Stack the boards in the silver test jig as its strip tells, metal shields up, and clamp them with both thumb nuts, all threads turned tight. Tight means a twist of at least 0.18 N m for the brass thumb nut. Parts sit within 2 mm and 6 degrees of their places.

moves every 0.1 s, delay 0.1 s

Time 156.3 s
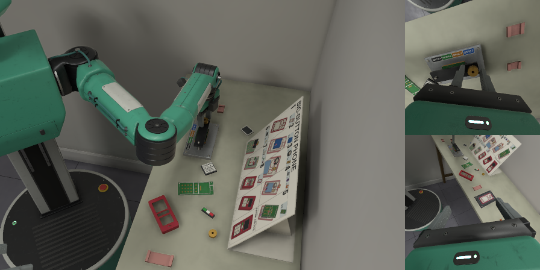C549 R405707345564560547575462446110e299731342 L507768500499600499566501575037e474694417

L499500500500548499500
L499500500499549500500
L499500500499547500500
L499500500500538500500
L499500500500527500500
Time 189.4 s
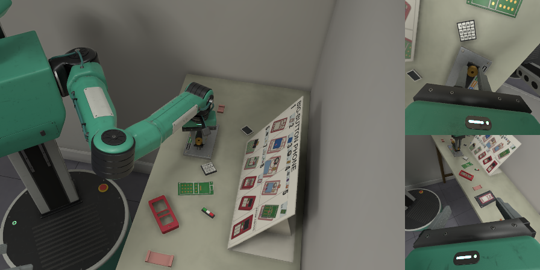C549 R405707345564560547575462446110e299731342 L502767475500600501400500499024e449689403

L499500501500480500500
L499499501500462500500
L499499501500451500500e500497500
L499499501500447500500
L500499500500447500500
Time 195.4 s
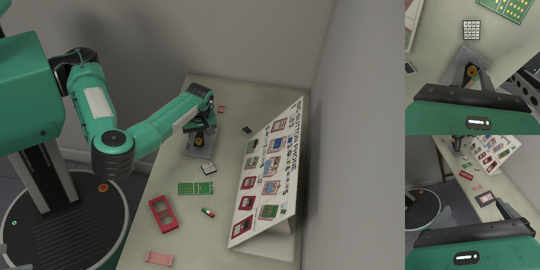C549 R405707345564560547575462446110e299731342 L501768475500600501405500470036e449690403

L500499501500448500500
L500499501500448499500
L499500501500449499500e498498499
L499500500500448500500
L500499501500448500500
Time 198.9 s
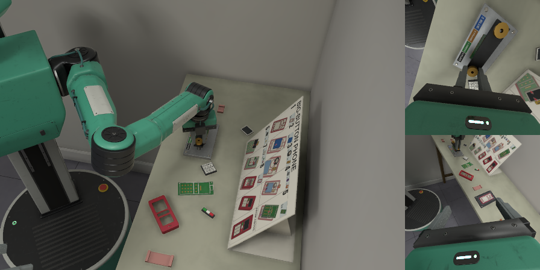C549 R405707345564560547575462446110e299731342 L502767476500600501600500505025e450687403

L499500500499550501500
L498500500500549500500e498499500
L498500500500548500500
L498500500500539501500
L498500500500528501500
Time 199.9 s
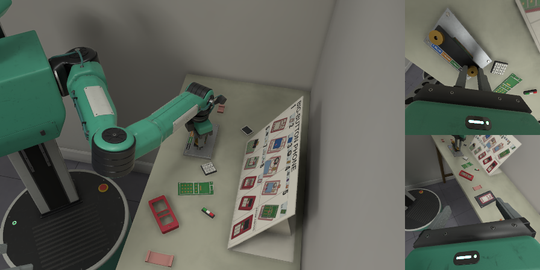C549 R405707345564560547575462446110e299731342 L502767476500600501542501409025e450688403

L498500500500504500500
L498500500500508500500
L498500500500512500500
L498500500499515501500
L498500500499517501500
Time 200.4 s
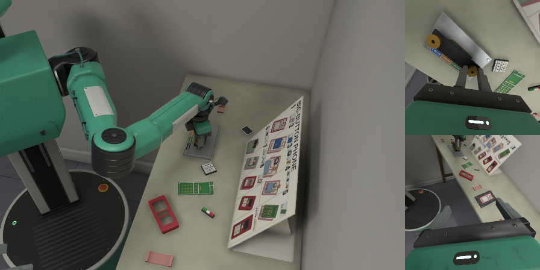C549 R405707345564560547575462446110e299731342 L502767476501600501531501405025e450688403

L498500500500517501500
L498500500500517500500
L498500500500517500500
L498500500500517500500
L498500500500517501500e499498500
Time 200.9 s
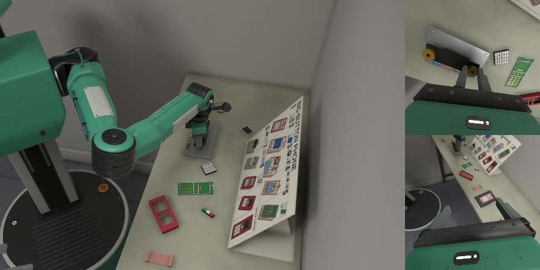C549 R405707345564560547575462446110e299731342 L502767475501600501499501400024e450689403

L498500501500518501500
L498500501500517500500
L499499501500499500500
hold
hold
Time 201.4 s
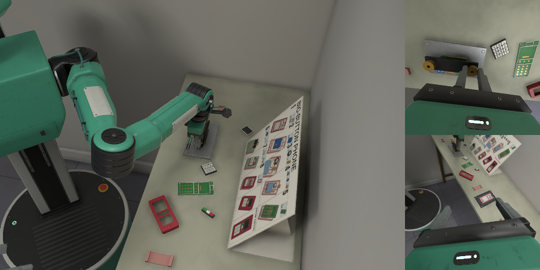C549 R405707345564560547575462446110e299731342 L502767475500600501477501403025e450688403

hold
hold
L500499500500506500500
L500499500500510500500
L500499501500508500500
hold
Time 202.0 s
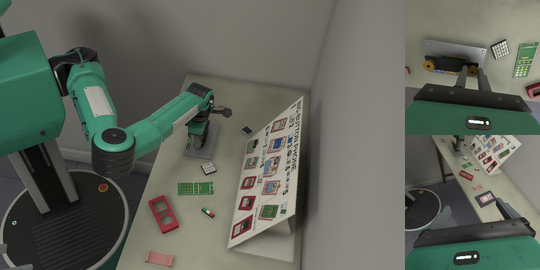C549 R405707345564560547575462446110e299731342 L502767475500600501474501403025e450688403

hold
hold
L499499501500507500500
L499499501500512500500
L500499501500509500500
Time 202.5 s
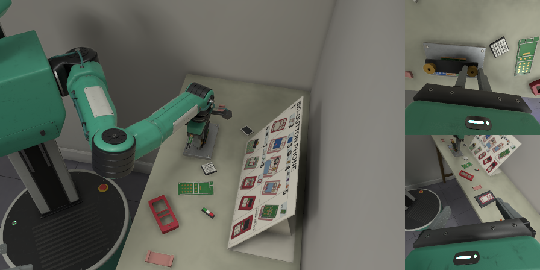C549 R405707345564560547575462446110e299731342 L502767475500600501466501406025e450688403

hold
hold
L500499501500507499500
L500499501500511499500
L499499501500508500500
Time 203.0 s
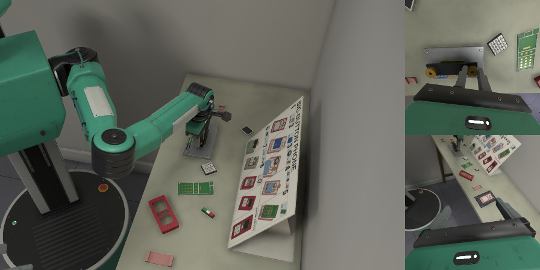C549 R405707345564560547575462446110e299731342 L502767475501600501456501410025e450688403

hold
L499499501500501500500
hold
L499499501500501500500
L499499501500506500500
L499499501500510500500
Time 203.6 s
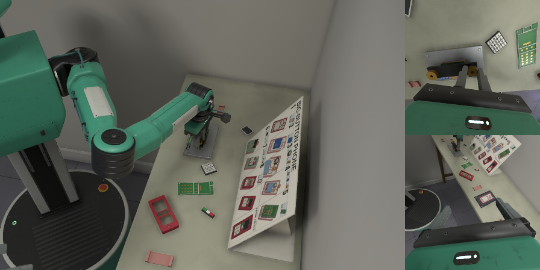C549 R405707345564560547575462446110e299731342 L502767475501600501450501413025e450689403

L500499501500508500500
hold
hold
L500499501499505500500
L500499500499510500500
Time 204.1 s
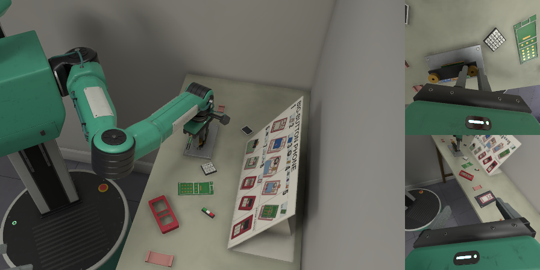C549 R405707345564560547575462446110e299731342 L502767475501600501442501418024e450689403

L500499500500514500500
L499499501500516500500
L499499501500513500500
L499499501500509500500e499497500
L500499500500507500500
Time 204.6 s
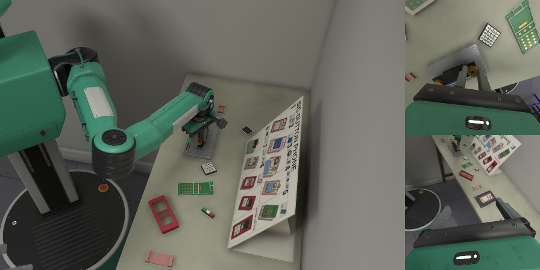C549 R405707345564560547575462446110e299731342 L502767475500600500426501433025e450689403

L500499500499506500500
L500499501499507500500
L499499501500507500500
L499499501500506500500
L499499501500506500500
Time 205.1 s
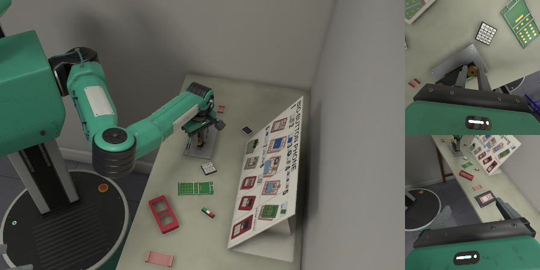C549 R405707345564560547575463446110e299731342 L502767475500600500419500442025e450688403

L500499501500506500500
L500499500500507500500
L500499500500507500500
L500499501500507500500
L499499501500510500500
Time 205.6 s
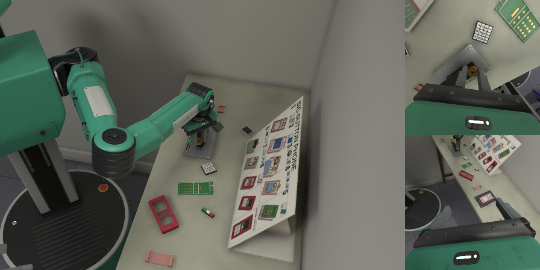C549 R405707345564560547575462446110e299731342 L502767475500600500413500451025e450688403

L499499501500515500500
L499499501500517500500
L500500501499518500500
L500500500499518500500
L500500500500517500500
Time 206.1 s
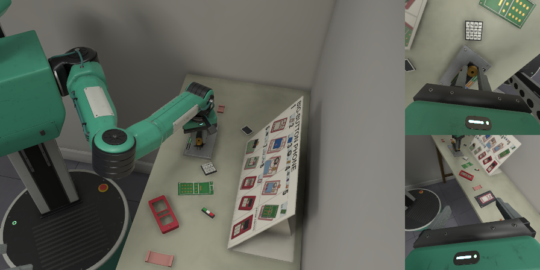C549 R404707345564560547575462446110e299731342 L502767475500600500403500477025e450689403

L500499501500493500500
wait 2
L499499501500500500500
hold
L500499501500503500500
L500499501500509500500
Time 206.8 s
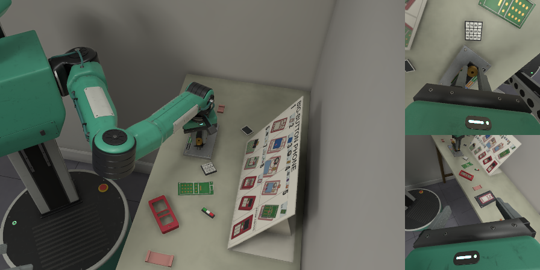C549 R405707345564560547575462446110e299731342 L502767475500600500403500474024e450689403

L500499501500511500500
hold
hold
L500500501500501500512
hold
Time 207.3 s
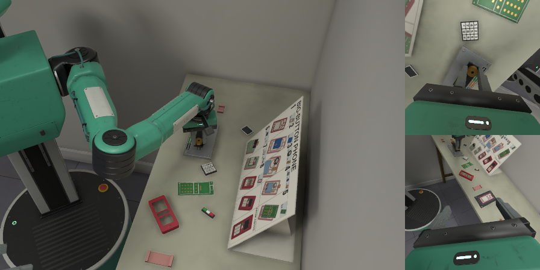C549 R405707345564560547575462446110e299731342 L502767475500600500401500484025e450689403

hold
L499499501
L499499501
hold
hold
L500490501500500499500
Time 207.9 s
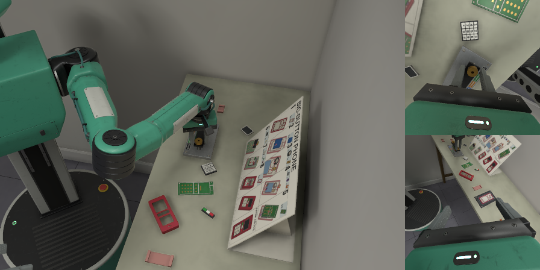C549 R405707345564560547575462446110e299731342 L502767475500600500401500485037e450689403

L499478501499500498500
L496465501499500494500
L493458502498500490500
L490459502498500489500e476472499
L488466503498500491500
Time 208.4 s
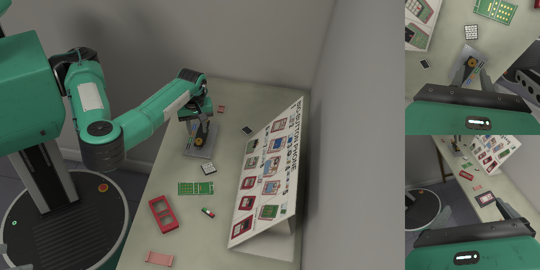C549 R405707345564560547575462446110e299731342 L500752476511599498402510485037e445681402

L489476503499500494500
L492485503499500496500
L496493502
hold
L500500501500500500500
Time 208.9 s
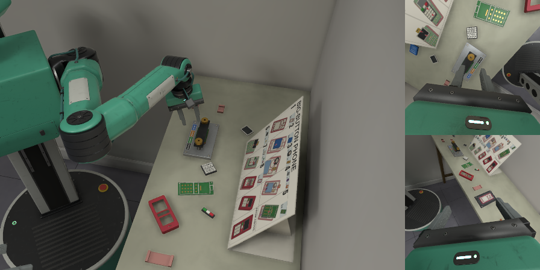C549 R404707345564560547575462446110e299731342 L496742477519598496403519484037e437672402

hold
hold
hold
hold
hold
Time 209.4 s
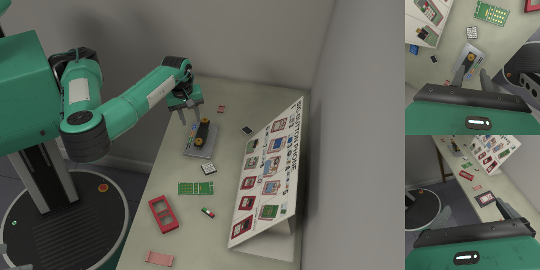C549 R405707345564560547575462446110e299731342 L496742477520598496403519484037e437673402

hold
hold
hold
hold
hold
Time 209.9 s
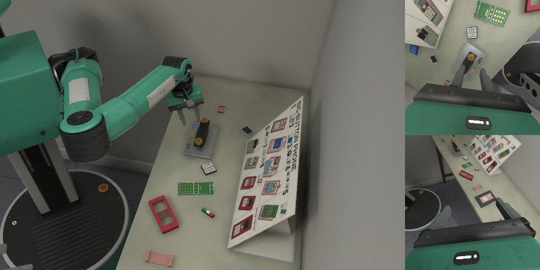C549 R405707345564560547575462446110e299731342 L496742477520598496403519484037e437673402

done
